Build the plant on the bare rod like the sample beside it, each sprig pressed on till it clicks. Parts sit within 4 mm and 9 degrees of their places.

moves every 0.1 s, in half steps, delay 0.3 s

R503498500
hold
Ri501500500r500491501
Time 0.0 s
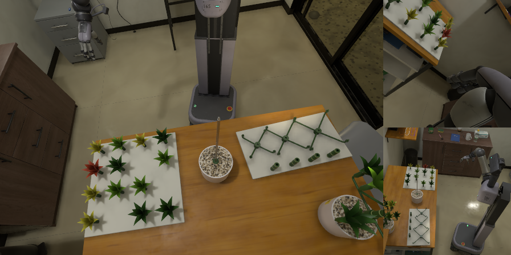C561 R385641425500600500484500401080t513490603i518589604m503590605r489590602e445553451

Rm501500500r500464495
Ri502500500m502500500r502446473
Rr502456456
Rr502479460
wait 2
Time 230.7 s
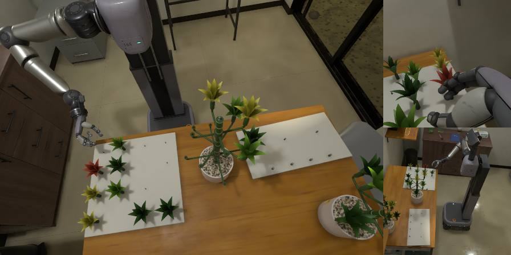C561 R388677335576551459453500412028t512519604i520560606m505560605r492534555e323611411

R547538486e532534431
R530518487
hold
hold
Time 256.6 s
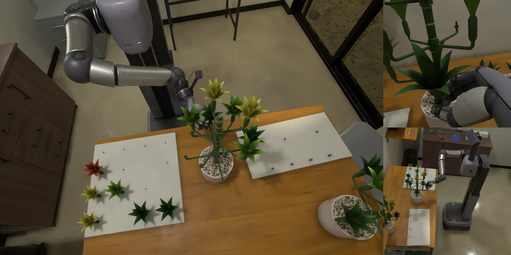C561 R505652333578556472468498405006t514530604i521548605m505549605r491536547e411601356

hold
R506518501
R506516501
hold
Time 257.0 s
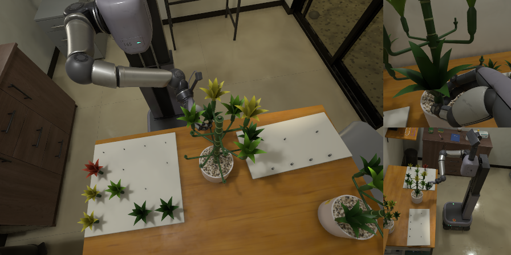C561 R505654334578556472468498405006t515530604i521549605m506550605r491536547e412603356

hold
hold
hold
Rt497517493i497490497m499490496
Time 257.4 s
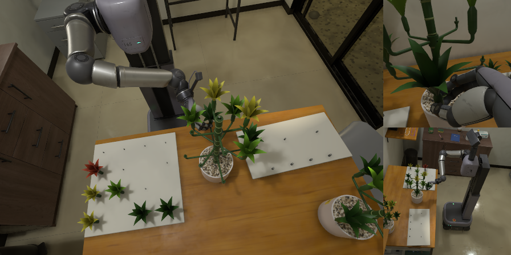C561 R505654334578556472468498405006t516530604i522549605m506549605r491536547e412603357

hold
hold
hold
R502490499i497488496m500492497
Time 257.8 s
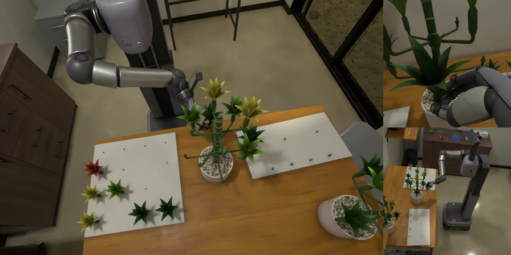C561 R505654334578556472468498405006t516530604i522549605m505549605r491536547e412603357

R498476494t499512496i497491497m500495498
R499476493t500504499i499497499m500498499
R499482496t500499500i500501500m500501500
Rt500498500i500502500m500503500
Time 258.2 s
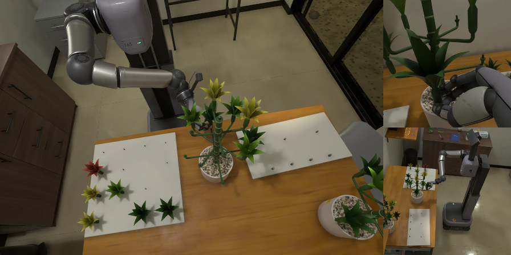C561 R505654333578556473468499405004t514532603i522550606m505546605r491536547e411602356

Rt499497500i500503500m500504500
Rt499497500i500504500m500505500
Rt499494500i499505499m500507500r500499504
Rr501498505
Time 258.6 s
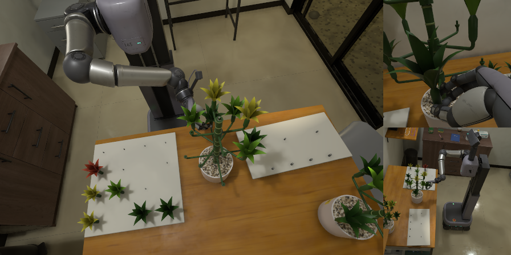C561 R505652333578557473468499405010t514528604i522552606m505549605r491536547e411601356

Rr501498506
Rr500499505
R498498504t500496500i499504500m500505500
R488494507r500500502
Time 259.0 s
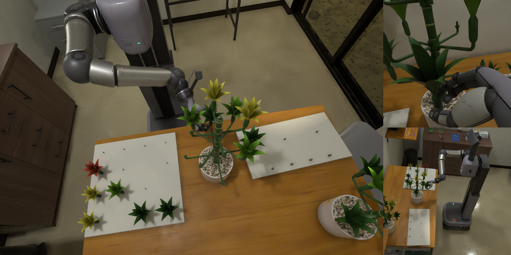C561 R505651333578556473468499405020t513523604i521557605m505555605r492534551e410601356

R472490509
R452492510i500501500r500500501
R432502508499498498500
R413516502
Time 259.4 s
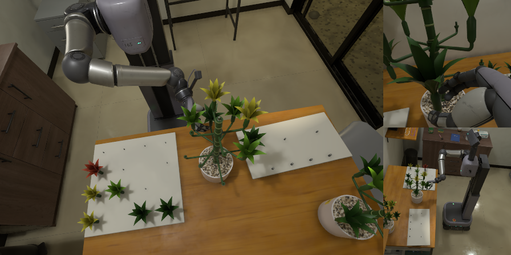C561 R503651333578556473468499405028t513519604i520560605m505560605r492534555e409600356

R396528498499496496500e403508490
R387534492499496493500e387518495
R382538489500494490500
R385538483500492490500
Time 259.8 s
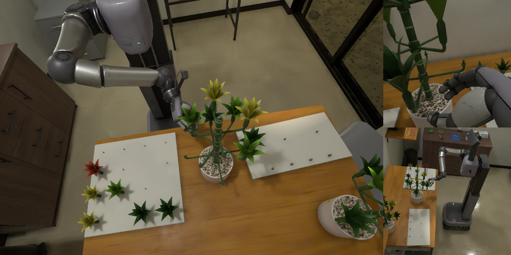C561 R489653334579555474469499405029t513519604i520560605m505560605r491534555e396599354

R393534480499490493500
R411528481499490496500
R432522485499492498500
R461512492500494500500
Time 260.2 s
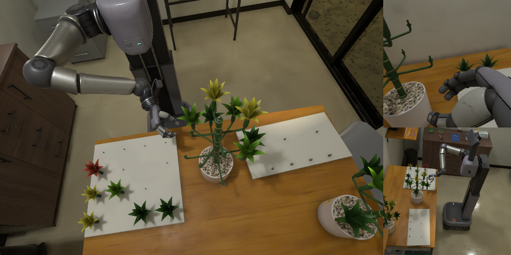C561 R469659331583551477473500404029t513519604i520560605m505560605r491534555e375602355

hold
R497500500
hold
hold
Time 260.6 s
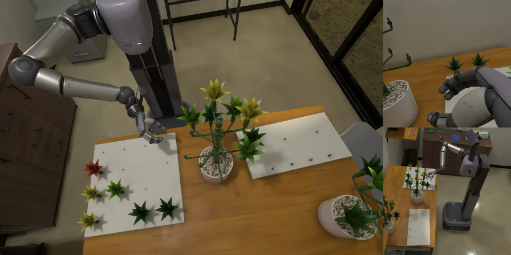C561 R460662329584550480477500403029t513519604i520560605m505560605r491534555e366603358

hold
hold
R504498499
hold
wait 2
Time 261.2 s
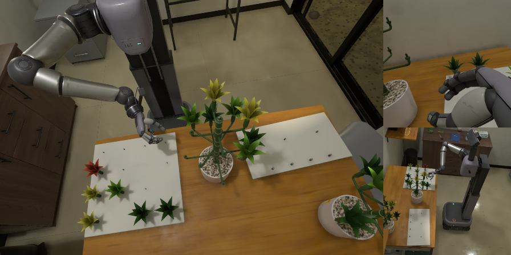C561 R460662329584550481477500403029t513519604i520560605m505560605r491534555e365602359

hold
B502495500
B506485500
B510473500
R493500498 B514463499
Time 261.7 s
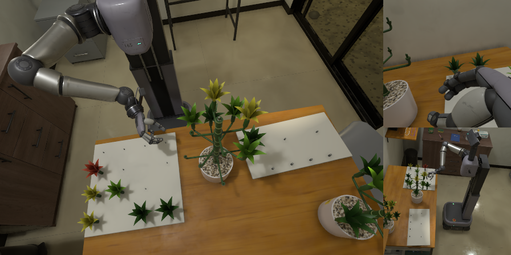C561 R460662328584550481477500403029t513519604i520560605m505560605r491534555e365602358

B517454499
B520446499
B522441499
B524437499
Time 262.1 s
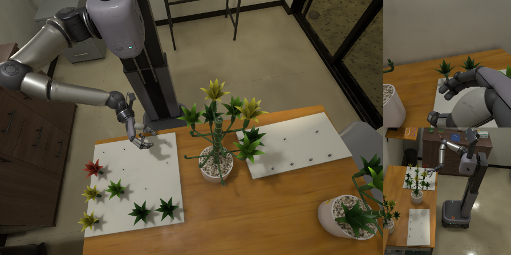C561 R446662321584550480477500403029t513519604i520560605m505560605r491534555e352602351

B525436499
B524436499
B523439499
B521444500
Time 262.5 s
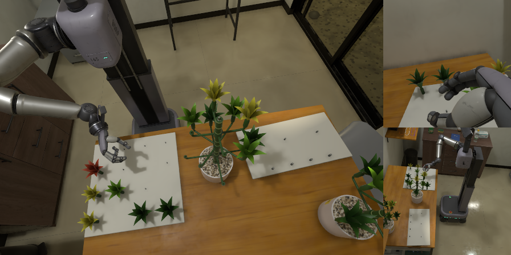C561 R422662308584550480477500403029t513519604i520560605m505560605r491534555e327602338

B519450500
B516458499
B513468499
B509478500
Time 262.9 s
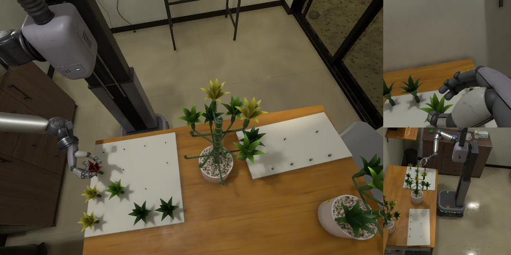C561 R398662295584550480477500403029t513519604i520560605m505560605r491534555e305602326

B504489500
hold
hold
hold
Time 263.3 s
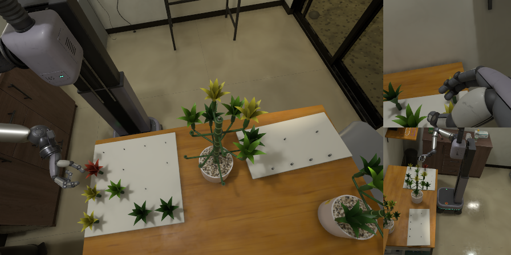C561 R389662290584550480477500403029t513519604i520560605m505560605r491534555e296602321

hold
hold
hold
hold
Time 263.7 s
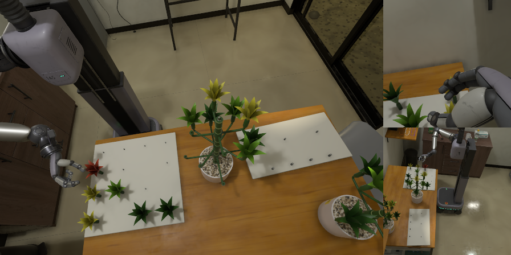C561 R390662291584550480477500403029t513519604i520560605m505560605r491534555e295602321

R487506503
R467518503
R440534499500498500500
R423546492500496500500
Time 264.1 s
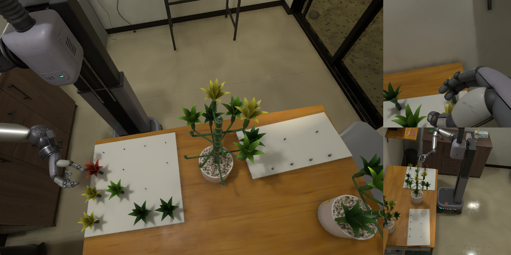C561 R389662290584550480477500403029t513519604i520560605m505560605r491534555e295602321

R415562483500494500500
R420576476500494500500
R439588471500492500500
R465590472501492502500
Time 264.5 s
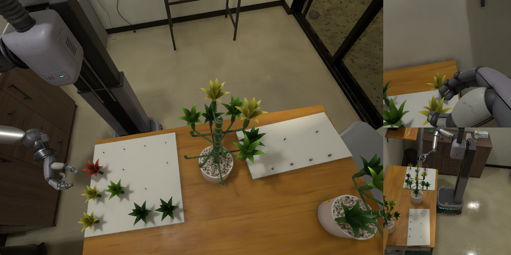C561 R377669289585550481479500402029t513519604i520560605m505560605r491534555e285606326

R489574476501494502500
R505552483500496500500
R508528491
hold
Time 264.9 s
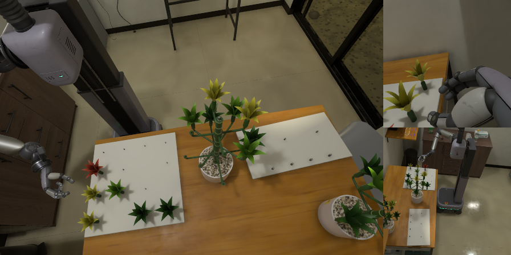C561 R368684284585550486483500401029t513519604i520560605m505560605r491534555e282615328

hold
hold
R517504499
R533512497
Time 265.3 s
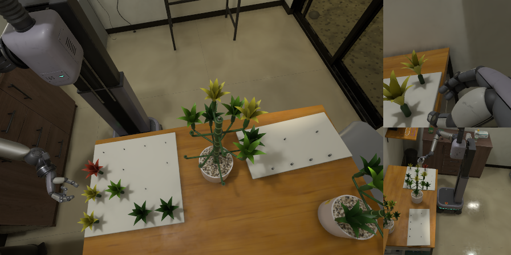C561 R369688283586550486484500401029t513519604i520560605m505560605r491534555e284617328

R552520495
R561526493500500503500
R566526494
R563526493
R555520495
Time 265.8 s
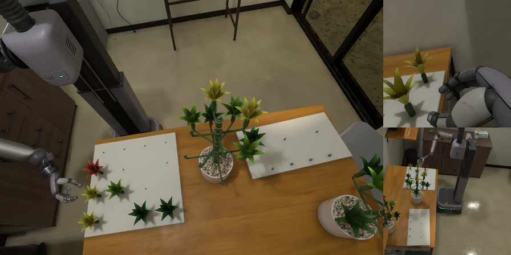C561 R374690282586550486484500401029t513519604i520560605m505560605r491534555e288619325

R545516495
R535512496
R526510497e520518500
R516506500e508514501
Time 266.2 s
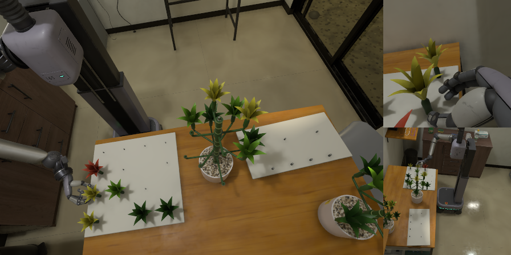C561 R385695281585550486484500401029t513519604i520560605m505560605r491534555e300624321

Re501506502
hold
Rt500503500i500496500m500496500
Rt500504500
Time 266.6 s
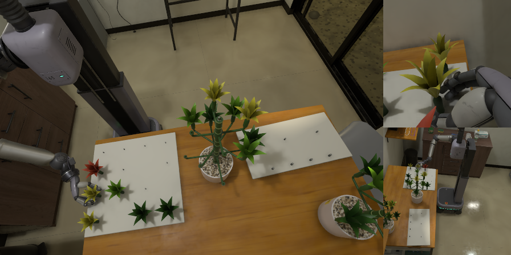C561 R389697280585550486484500401029t513519604i520560605m505560605r491534555e303626321

Ri500495500m500495500
Rt500503500i500495500m500495500
Rt500503500i500495500m500495500
Ri500495500m500495500
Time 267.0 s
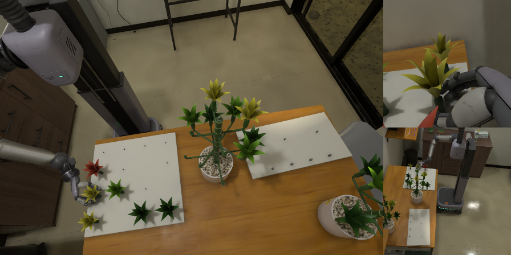C561 R389697280585550486484500401024t513521604i520558605m505558605r491534555e303626321

Rt500503500i500495500m500495500
Ri500495500m500495500
Rt500503501m500499500
Rt500503501i500501500m500501500
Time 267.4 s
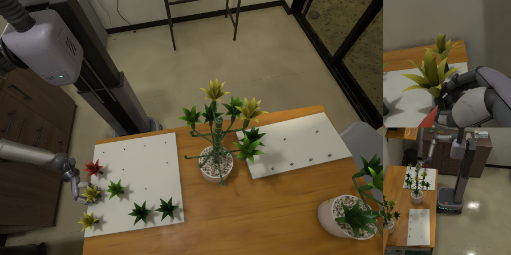C561 R389697280585550486484500401015t513524604i520552605m505552605r491534555e303626321

Rt500504500
Rt500502499i499496499m500497499
Rt500505498i499492498m500494498r500500499
Rt500508497i499491497m500493497r500500497
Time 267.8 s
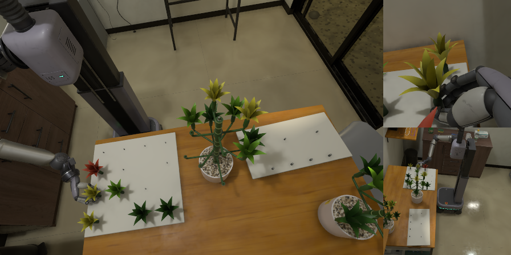C561 R389697280585550486484500401011t513527605i520550606m505551606r491534555e303626321

R503496500i499493498
R502484503t501509497m500495498
R501468502r500500498
R500446497r500500498
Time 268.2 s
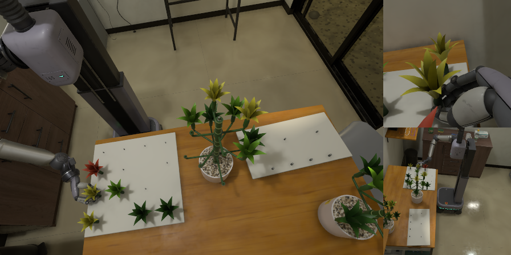C561 R389697280585550486484500401007t513528604i520548605m505548605r491534554e303626321

R497428490r500500498
R494404487r500500498
R493384488500498500500
R493368495r500501498
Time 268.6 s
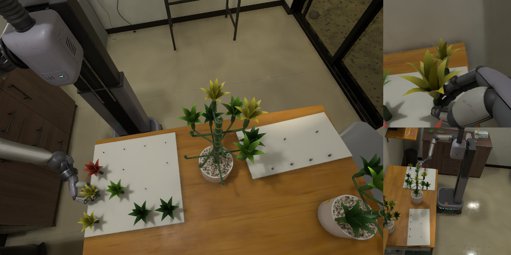C561 R389691280585551486484500401007t513528604i520547605m506548605r491534551e301620320

R494362502
R496364508500498500500
R496370511r500501498
R497390510500496500500
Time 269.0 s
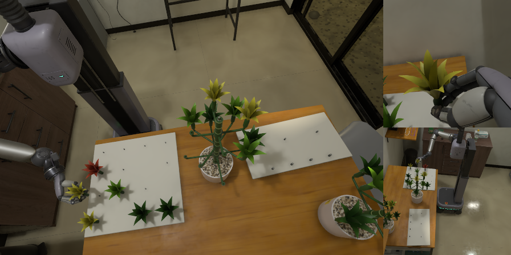C561 R388671277585551487484500401006t513528604i520547605m506548605r491534549e295604321

R498414507
R499450506
hold
R501494502
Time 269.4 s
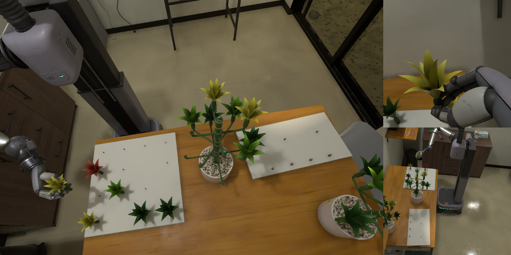C561 R387651279585550487485500401006t513528604i520547605m506548605r491535547e292591324

R503498500
hold
B500501500
B500506500
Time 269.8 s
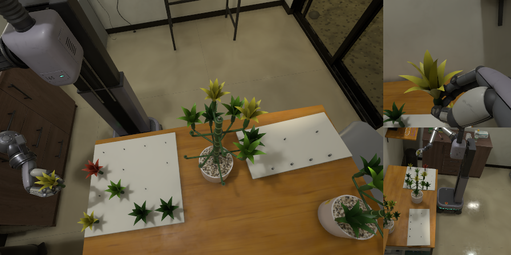C561 R387645279585551488486500401006t513528604i520547605m506548605r491535547e291586326

B500515500
B500526500
Rt502509497m499497499r500501500 B500537501
B500547501
B499554501
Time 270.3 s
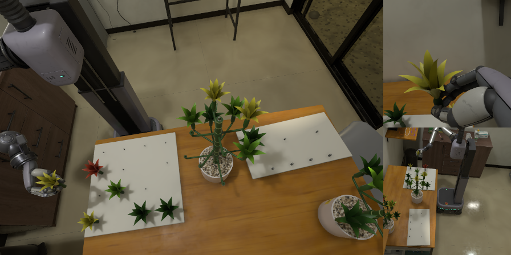C561 R390645280586550488486500401006t513528604i520547605m506548605r491535547e297586326

B499561500
B499565501
B500569501
B500570501
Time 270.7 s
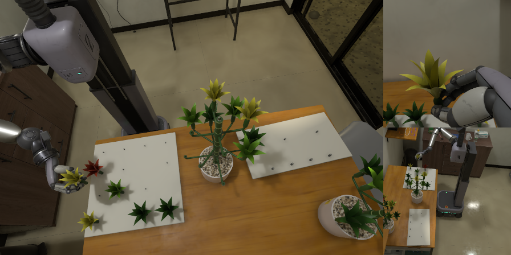C561 R411645283586551489487500401006t513529604i520547605m505548605r491536547e319586329

B500569500
B499566501
B499562501
B500557501
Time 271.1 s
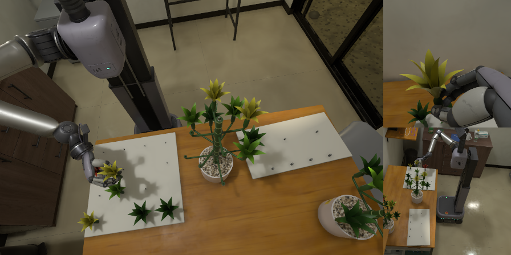C561 R440645287586551489487500401006t513529604i520547605m505548605r491536547e348586333

B500550500
B500541500
B500530500
B500519501
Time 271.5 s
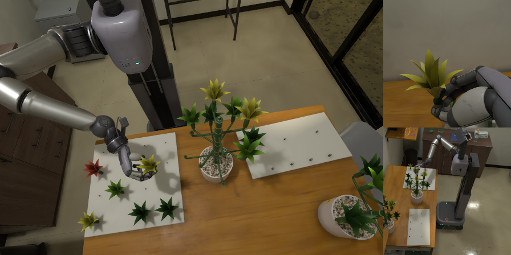C561 R465645291586551489487500401006t513529604i520547605m505548605r491536547e372586336

B500508501
hold
hold
R499478498 B500501500
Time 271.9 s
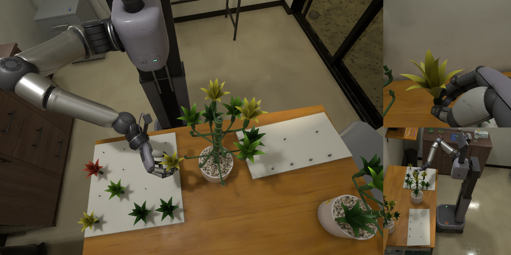C561 R477645292585551489487500401006t513529604i520547605m505548605r491536547e381586338

R503452495
R511418491501502502500
R515394490502504503500
R527378492504504505500
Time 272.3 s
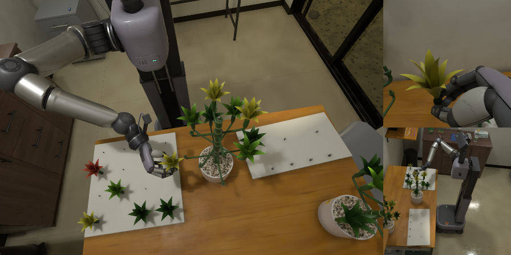C561 R476643292586550489487500401006t513529604i520547605m505548605r491536547e381584339

R545374495504504505500
R571384500504502505500
R591396502504502505500
R602412504
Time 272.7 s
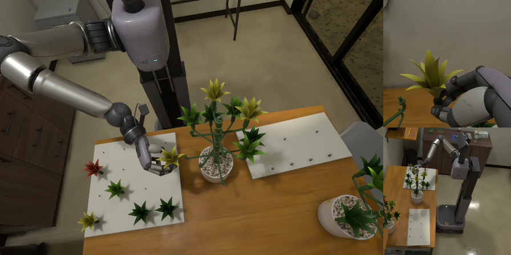C561 R479625290585552488485502401006t513529604i520547605m505548605r491536547e387566346

R599426503
R584446503
R561466500500502500500t500508498
R536482500
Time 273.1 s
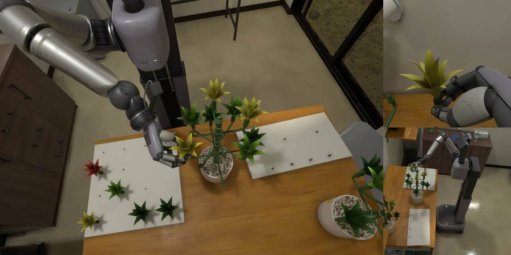C561 R495608290583554489485503401006t513529604i520547605m505548605r491536547e408551355

hold
hold
hold
hold
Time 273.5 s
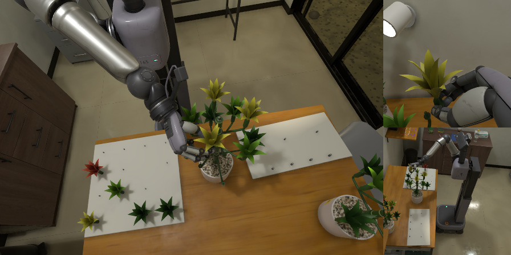C561 R505602290583555488484504401006t513529604i520547605m505548605r491536547e418548360

R501500502
R501502502
R498502501
hold
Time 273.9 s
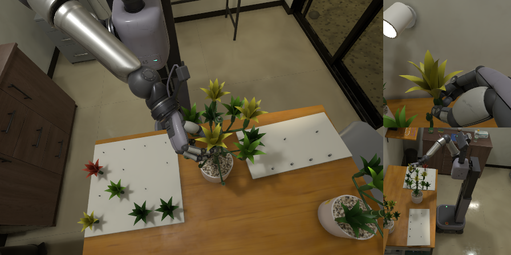C561 R505602290583554488484503401006t512529604i520547605m505548605r491536547e418548360

hold
hold
hold
R516502500501500502500
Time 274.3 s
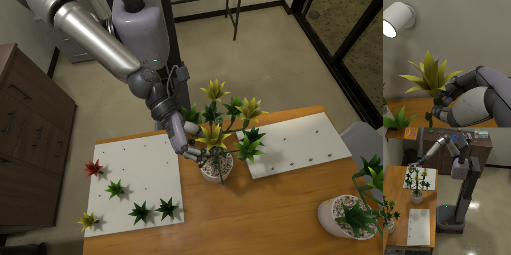C561 R505602290583555488484503401006t512529604i520547605m505548605r491536547e418548359

R529504498502500503500
R536506497504500505500
R534506498504500505500
R527506499
R517506499
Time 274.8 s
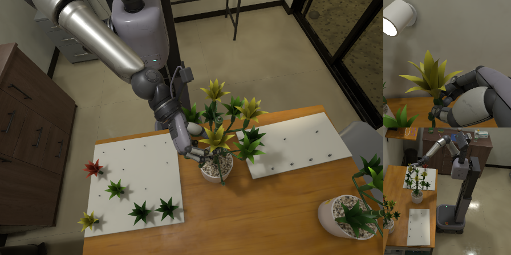C561 R508603289582556489484504401006t512529604i520547605m505548605r491536547e424548361

R510504500501500502500
R503502500
hold
hold
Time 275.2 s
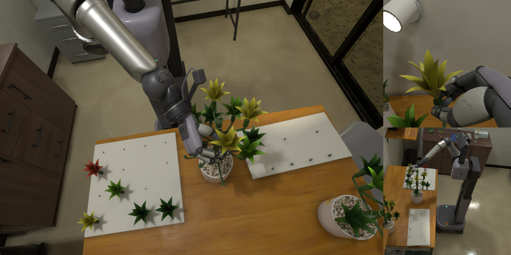C561 R512604289581557489483505402006t512529604i520547605m505548605r491536547e430548364

Rt502509498i499494498
hold
R499502498498500501500
R499504498
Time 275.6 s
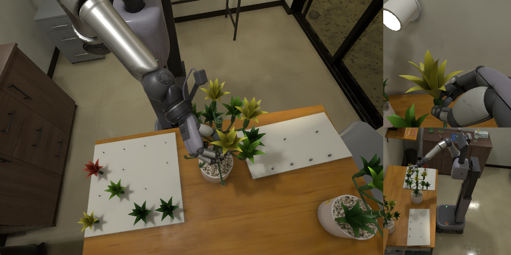C561 R512604289581558490483506402006t512529604i520547605m505548605r491536547e432548365

R499508498
R498510501499500498500
R500510500
R500512500
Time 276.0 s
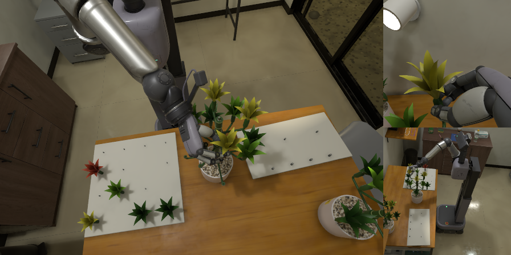C561 R512605289581558489483505402006t513529605i521547605m505548605r491536547e431549364

R500512500
R501514502
hold
hold
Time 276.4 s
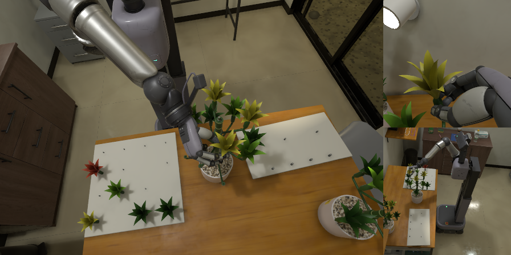C561 R511607288581557489483505402006t513529605i521547605m505547605r491536547e428550360

hold
hold
R503494500t499509497m500499500
R502480499
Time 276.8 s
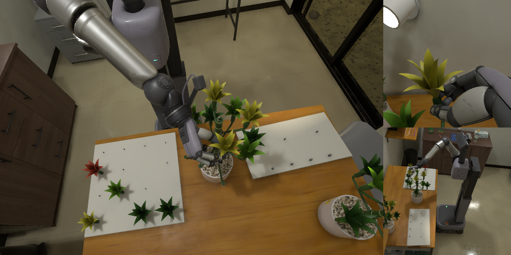C561 R511608289581557489483505402006t514529605i521547605m505547605r491536547e427551358

R498466501
R492468503
R482480506499500498500
R469488506498500497500t502509497m500497499
